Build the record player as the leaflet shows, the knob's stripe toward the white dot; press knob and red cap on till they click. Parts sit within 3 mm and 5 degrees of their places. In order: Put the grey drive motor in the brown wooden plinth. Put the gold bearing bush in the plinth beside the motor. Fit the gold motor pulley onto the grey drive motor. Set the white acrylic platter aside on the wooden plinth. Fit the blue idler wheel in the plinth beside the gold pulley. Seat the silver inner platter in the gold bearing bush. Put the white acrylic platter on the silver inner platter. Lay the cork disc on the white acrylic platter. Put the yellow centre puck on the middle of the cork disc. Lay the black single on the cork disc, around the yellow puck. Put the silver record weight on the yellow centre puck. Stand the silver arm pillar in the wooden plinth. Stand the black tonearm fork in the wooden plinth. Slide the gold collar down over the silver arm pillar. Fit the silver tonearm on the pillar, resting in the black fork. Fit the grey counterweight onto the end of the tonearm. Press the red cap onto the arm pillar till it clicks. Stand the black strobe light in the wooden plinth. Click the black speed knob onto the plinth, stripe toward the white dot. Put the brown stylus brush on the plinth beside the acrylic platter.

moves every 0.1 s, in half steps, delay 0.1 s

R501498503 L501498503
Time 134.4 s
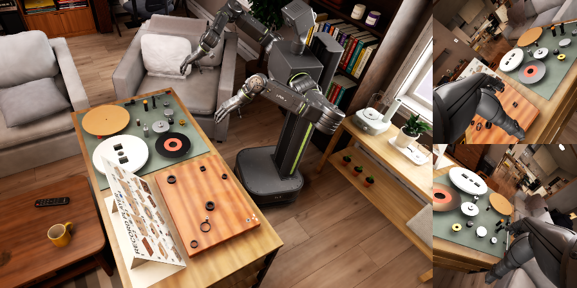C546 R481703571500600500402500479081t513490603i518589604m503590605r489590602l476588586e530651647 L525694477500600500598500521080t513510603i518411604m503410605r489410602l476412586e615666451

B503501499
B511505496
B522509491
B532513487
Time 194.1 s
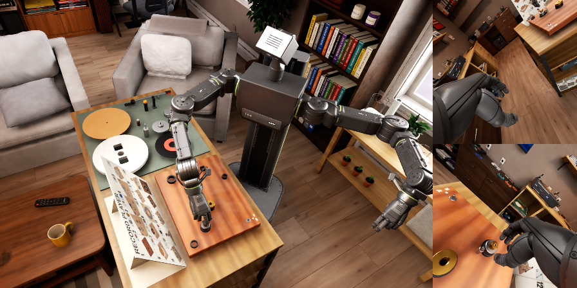C546 R501735386500600499548499412029t512519605i520560605m506561606r492535554l482533548e474684478 L661721376500600500573500568042t512488604i520433605m505433605r492466556l482467550e690685463

R393502596t500484500i500516500m500515500r500499501
R391508597l501500501
R391510597e438506595
R391510597
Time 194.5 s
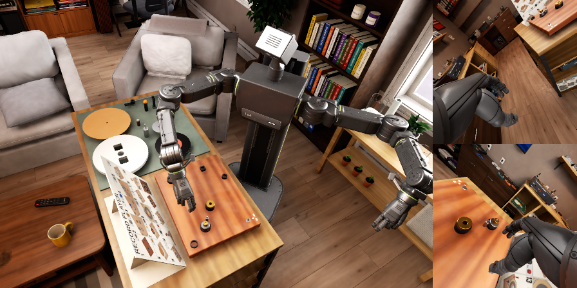C546 R485733400500600499548499412065t512501605i520579605m506578606r492534556l482533549e461684493 L660721376500600500573500568042t512488604i520433605m505433605r492466556l482467550e690685463

R390510599
R390510599
R390512599
R390512599e474512587
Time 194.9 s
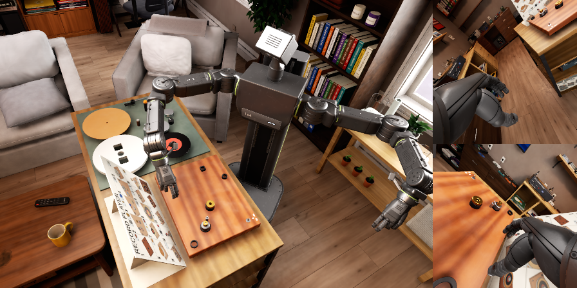C546 R470735413500600499548499412068t512499605i520580605m506579606r492534556l482533550e453685509 L661721376500600500573500568042t512488604i520433605m505433605r492466556l482467550e690685463

R391512597501500501500e478510580
R391510597e484506574
R391510597
R391510597
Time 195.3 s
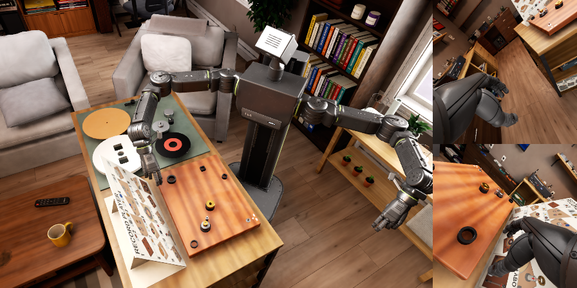C546 R452737429500600499548499412068t512499605i520580605m506579606r492534556l482533550e448687523 L660721376500600500573500568042t512488604i520433605m505433605r492466556l482467550e690685463

R393510596
R393510596
R393510596
R393508596
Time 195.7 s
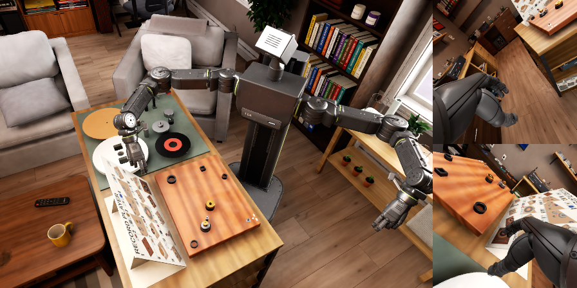C546 R432739446500600499548499412068t512499605i520580605m506579606r492534556l482533550e447689533 L660721376500600500573500568042t512488604i520433605m505433605r492466556l482467550e690685463

R393508596e501502521
R396510593e500502506
R402514588e502500496
R421522573e502508487
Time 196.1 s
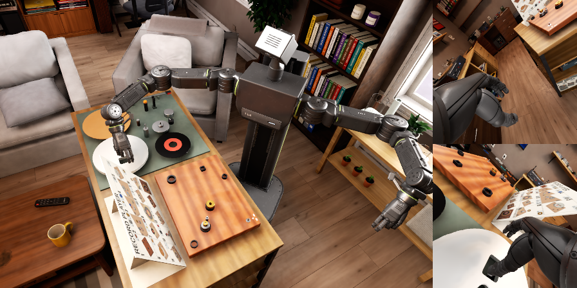C546 R415740461500600499548499412068t512499605i520580605m506579606r492534556l482533550e447690538 L660721376500600500573500568042t512488604i520433605m505433605r492466556l482467550e690685462

R446534550
R471536527
R488526511
hold
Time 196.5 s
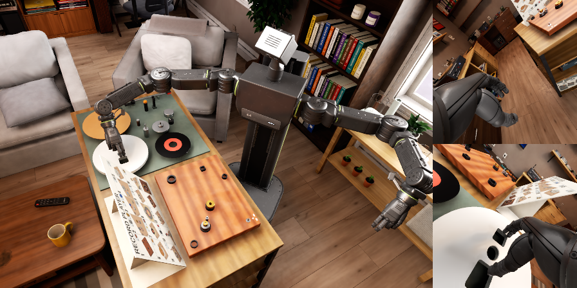C546 R404744470500600499548499412068t512499605i520580605m506579606r492534556l482533550e447692535 L660721376500600500573500568042t512488604i520433605m505433605r492466556l482467550e690686462

hold
hold
R503514503
R504528502
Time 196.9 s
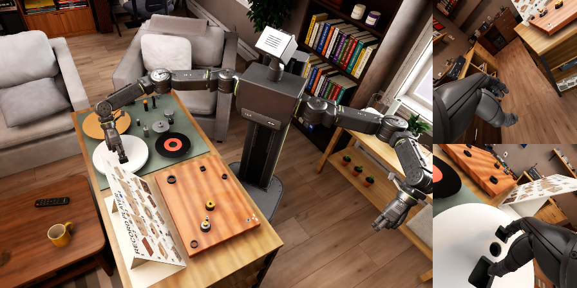C546 R403747471500600500548500412068t512499605i520580605m506579606r492534556l482533550e447693535 L660721376500600500573500568042t512488604i520433605m505433605r492466556l482467550e690686462

R504540502
R503538500
R501528501
hold
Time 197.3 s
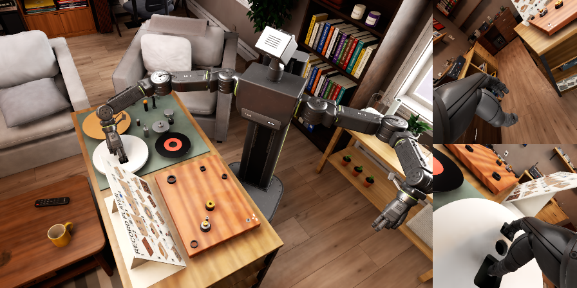C546 R404753471500600500548500412068t512499605i520580605m506579606r492534556l482533550e448695534 L660721376500600500573500568042t512488604i520433605m505433605r492466556l482467550e690686462

R501504501501500501500
Rt500502500i500497500m500498500
Rt500507500i500491500m500492500
Rt500511500i500488500m500488500
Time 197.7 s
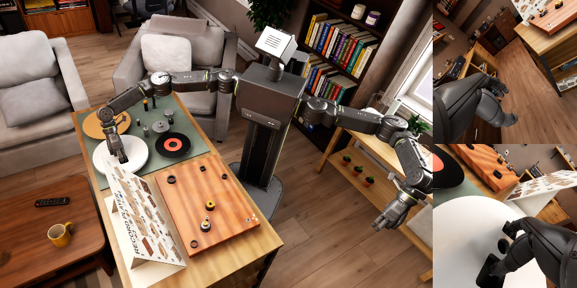C546 R404754471499600500548501412066t512500605i520578605m506578606r492534556l482533550e448695534 L660721376500600500573500568042t512488604i520433605m505433605r492466556l482467550e690686462

Rt500511500i500488500m500488500
Rt500510500i500488500m500488500
Rt500501500i499500500m500499499
Rt501512499i499495499m499494498r500500499l500500499
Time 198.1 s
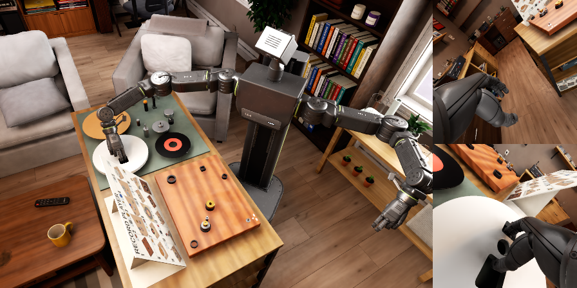C546 R404754471499600500548501412047t512509605i520568606m506568606r492534556l482533550e448695534 L660721376500600500573500568042t512488604i520433605m505433605r492466556l482467550e690686462

Rt502528494i499488498m499488496r500500497l500500498
Rt503537489i499481496m499482494
Rr500500497l500500498
Rt503537488i498478495m500479493l500500498
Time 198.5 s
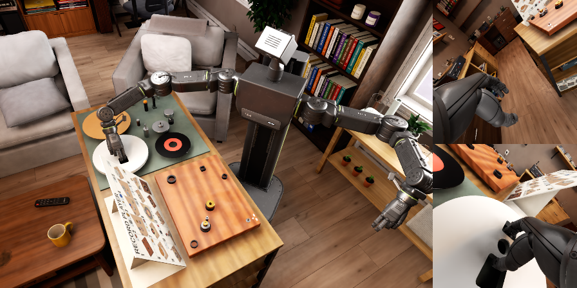C546 R404754471499600500548501412044t513511605i520568605m505568605r492534553l482533548e448695534 L660721376500600500573500568042t512488604i520433605m505433605r492466556l482467550e690686462

Rr500500498
Rr500500498l500500498
hold
Rm499479494r500500498l500501498
R503486503
R504464502
R520444501r500501499l500501499
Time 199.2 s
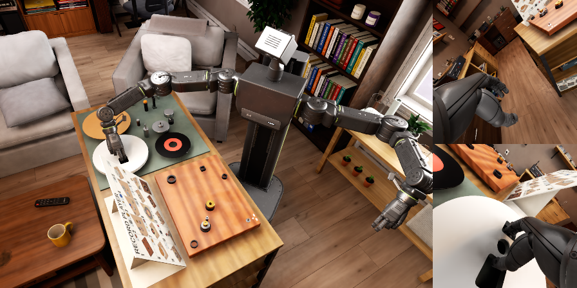C546 R404754471499600501548501412044t513511605i521567605m506567605r492533549l482534544e448695534 L660721376500600500573500568042t512488604i520433605m505433605r492466556l482467550e690686462

R545428496
R575428496
R599446493t504538488i498480496r499501499l500500499
R612466492
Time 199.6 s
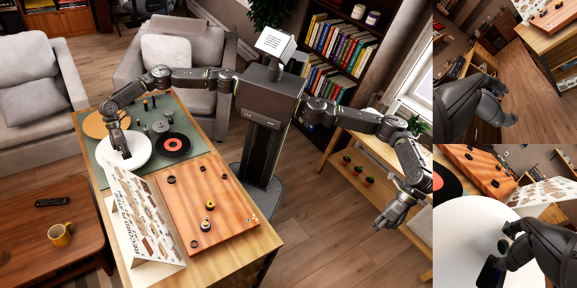C546 R411744470499600501548501412044t512510605i521566605m506567606r492534548l482535543e447692542 L660720376500600500573500568042t512488604i520433605m505433605r492466556l482467550e690686463

R616482491
R618488489
R618490489499502499500r500501499
R619488488
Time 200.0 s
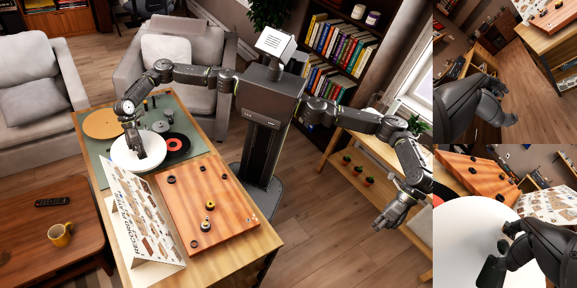C546 R429742469498600501548501412044t512510605i521566605m506567606r491535548l482535543e449690552 L660720376500600500573500568042t512488604i520433605m505433605r492466556l482467550e690686462

R619488488
R618488484
R617490479500500497500e499494501
R614490474e495494488
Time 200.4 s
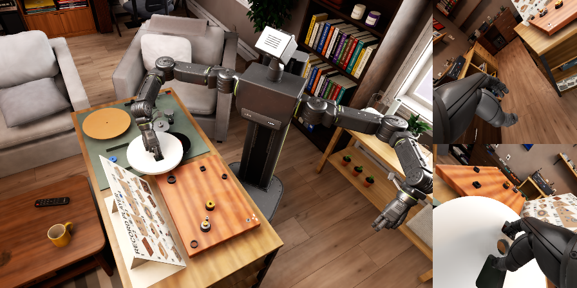C546 R448741466498600501547501412044t512510605i521566605m506567606r491536547l482535543e450690557 L660720376500600500573500568042t512488604i520433605m505433605r492466556l482467550e690686462

R613488469500502497500e494494476
R612488465t505538487i497480495e489496464
R611486458e489496453
R607488453e488496437
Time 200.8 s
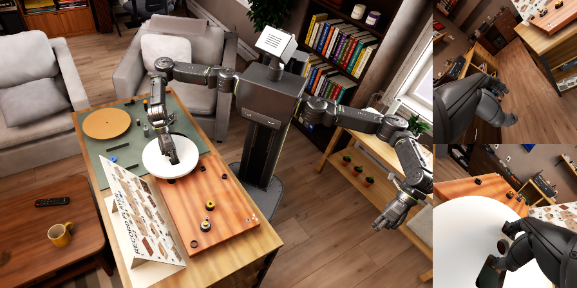C546 R466741461499600501546501411044t513510605i521567605m506567606r491536547l482535543e449689555 L660721376500600500573500568042t512488604i520433605m505433605r492466556l482467550e690685462

R603488446e489496426
R600490443499502499500e492494418
R597490443
R583502451
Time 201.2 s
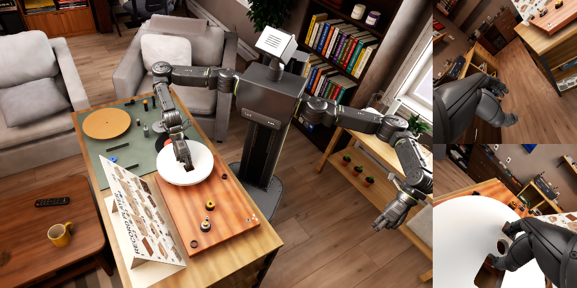C546 R483740452500600501546501411044t514510605i520567605m506566606r491536547l482535543e447689543 L660721376500600500573500568042t512488604i520433605m505433605r492466556l482467550e690685462

R559520467
R533526483
R514520495
hold
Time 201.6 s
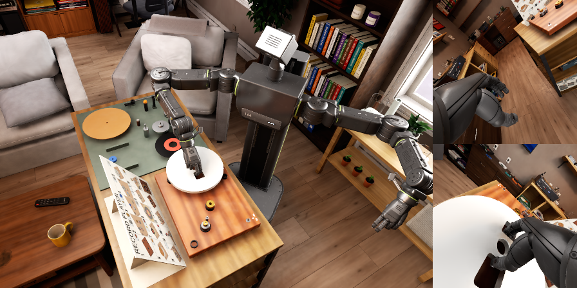C546 R492743446500600501545501411044t514510605i520567605m506566606r491536547l482535543e447689532 L660721376500600500573500568042t512488604i520433605m505433605r492466556l482467550e690685463

Rt502538488
hold
hold
hold
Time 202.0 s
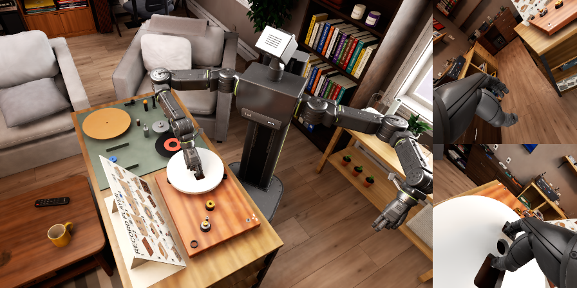C546 R492744446500600501545500411044t514510605i520567605m506566606r491536547l482535543e447690532 L660721376500600500573500568042t512488604i520433605m505433605r492466556l482467550e690685463

R500496500499498501500
R499498499
R500502497499496501500
R500504500
R501506501
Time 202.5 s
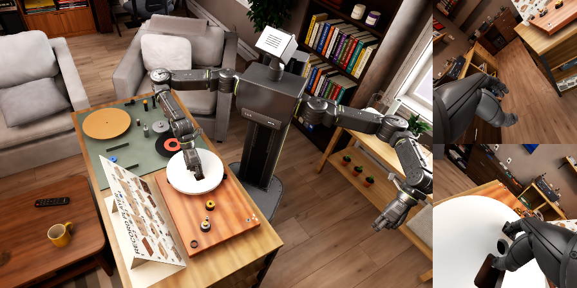C546 R492745445500600500546500411044t514510605i520567605m506566606r491536547l482535543e447690531 L660721376500600500573500568042t512488604i520433605m505433605r492466556l482467550e690685463

R500506503
R500508503
hold
R500502503t501538488
